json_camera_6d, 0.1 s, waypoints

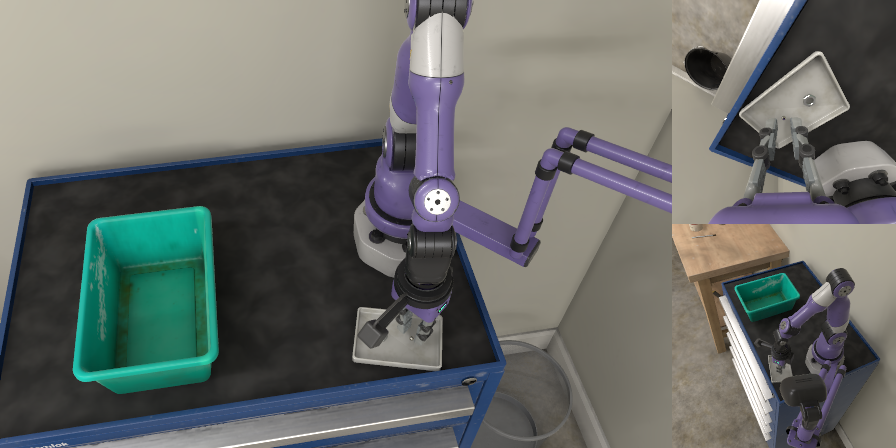R 105 142 875, 0 59 81, -76 -53 39, 16. Camera 801, 0 -63 -77
{"arm": {"position": [0.105, 0.142, 0.875], "rotation": [-0.655, 0.609, -0.446, -0.755, -0.528, 0.388], "gripper": 0.016}}

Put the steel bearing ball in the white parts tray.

{"arm": {"position": [0.105, 0.115, 0.843], "rotation": [-0.655, 0.607, -0.450, -0.755, -0.525, 0.392], "gripper": 0.045}}
